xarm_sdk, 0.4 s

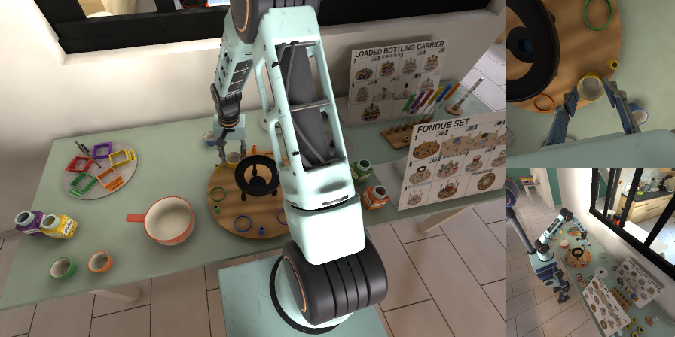R 513 69 66, 0 0 -100, 22 97 0, 55. Base. Camera -11 118 751, 55 -13 -83, -23 -97 0
arm.set_servo_cartesian([513.1, 69.1, 65.6, 179.7, -0.1, 167.1])
arm.set_gripper_position(339)
base.move(0.0, 0.0, 0.0)

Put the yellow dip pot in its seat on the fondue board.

arm.set_servo_cartesian([513.0, 69.2, 65.8, 179.7, -0.1, 167.1])
arm.set_gripper_position(426)
base.move(0.0, -0.2, 0.0)
